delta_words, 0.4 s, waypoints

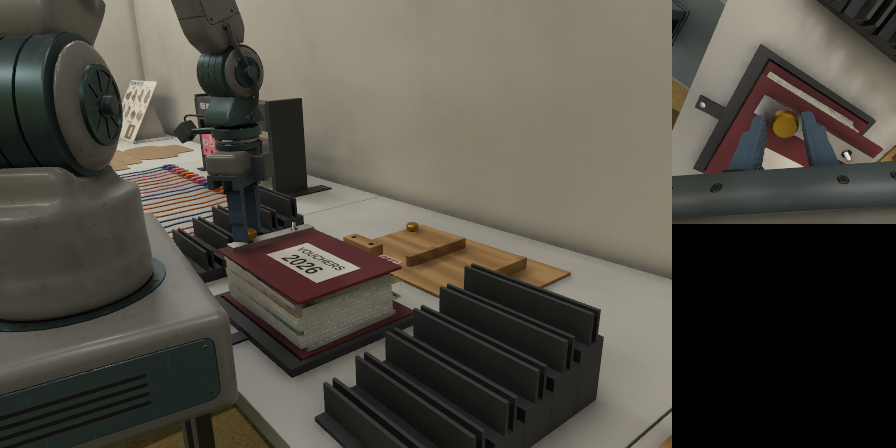R -143 245 744, 0 100 0, 29 0 96, 33. Base. Camera 364, -1 31 95, 100 5 0

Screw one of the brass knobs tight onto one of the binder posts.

R right 1 up 1 ccw 52 B500500500
